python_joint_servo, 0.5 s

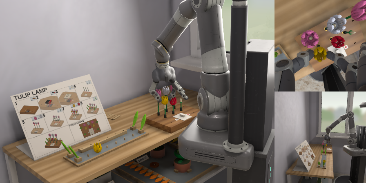R joints 53 3 20 129 -24 46 104, 393 -257 941, 6 -18 -98, -77 -63 6, 29, tips 0 -27 176, 30 106 172, 0 24 177, -30 102 174. Torso joints 676. Base. Camera -342 1381 1608, 45 -83 -33, -89 -46 -6
arm.servo_j([0.923, 0.052, 0.347, 2.254, -0.415, 0.811, 1.811])
arm.gripper.move(0.029)
arm.move_thumb(0.000, -0.027, 0.176)
arm.move_index(0.030, 0.106, 0.172)
arm.move_middle(0.000, 0.024, 0.177)
arm.move_ring(-0.030, 0.102, 0.174)
torso.move(0.676)
base.move(0.000, 0.000, 0.000)

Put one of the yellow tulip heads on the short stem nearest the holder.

arm.servo_j([0.913, 0.091, 0.340, 2.279, -0.433, 0.742, 1.869])
arm.gripper.move(0.014)
arm.move_thumb(0.000, -0.020, 0.174)
arm.move_index(0.030, 0.108, 0.171)
arm.move_middle(0.000, 0.014, 0.174)
arm.move_ring(-0.030, 0.108, 0.170)
